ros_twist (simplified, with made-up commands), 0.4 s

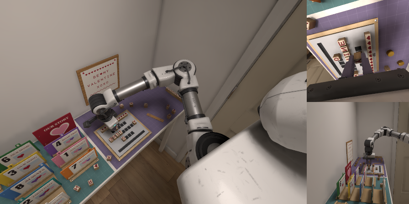R 638 164 70, 5 -20 -98, 96 26 0, 19. Base. Camera 218 287 780, 50 -43 -75, -52 -85 14

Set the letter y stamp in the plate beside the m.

twist: {linear: {x: 0.000, y: 0.001, z: -0.047}, angular: {x: 0.00, y: 0.00, z: -0.01}}
gripper: {position: 0.000}
cmd_vel: {linear: {x: 0.000, y: 0.000}, angular: {z: 0.000}}
